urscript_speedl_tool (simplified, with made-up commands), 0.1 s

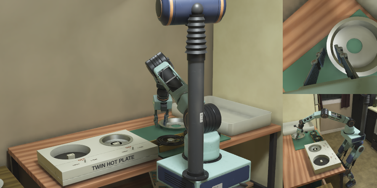R 89 703 2159, -6 90 42, 99 0 14, 36. Base. Camera 741, -1 24 97, 100 3 0

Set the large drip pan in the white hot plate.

speedl(in_tool([0.000, 0.000, 0.000, 0.00, 0.00, 0.00]), a=5)
rq_move(255)
set_base([0.000, 0.000, 0.00])
